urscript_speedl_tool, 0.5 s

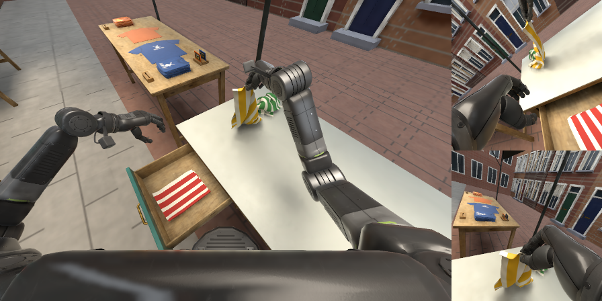R 86 311 522, -35 83 42, 13 -41 90, 0, tips 14 37 125, 21 51 126, 4 51 127, -13 47 121, -28 49 109. L -268 434 386, 18 96 19, -67 26 -69, 46, tips 15 -16 124, 21 -77 125, 4 -77 125, -13 -78 122, -28 -80 109. Base. Head 0 54. Camera 1447, 0 81 58, 100 0 0

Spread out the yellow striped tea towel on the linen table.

speedl(in_tool([0.053, 0.014, -0.130, -0.31, 0.30, 0.49]), a=5) # right
rq_move(255) # right
set_thumb([0.000, 0.000, 0.000]) # right
set_index([0.000, 0.000, 0.000]) # right
set_middle([0.000, 0.000, 0.000]) # right
set_ring([0.000, 0.000, 0.000]) # right
set_little([0.000, 0.000, 0.000]) # right
speedl(in_tool([0.000, -0.001, 0.000, 0.00, 0.00, 0.00]), a=5) # left
rq_move(133) # left
set_thumb([0.000, 0.000, 0.000]) # left
set_index([0.000, 0.000, 0.000]) # left
set_middle([0.000, 0.000, 0.000]) # left
set_ring([0.000, 0.000, 0.000]) # left
set_little([0.000, 0.000, 0.000]) # left
set_base([0.000, 0.000, 0.000])
set_head([0.00, 0.00])
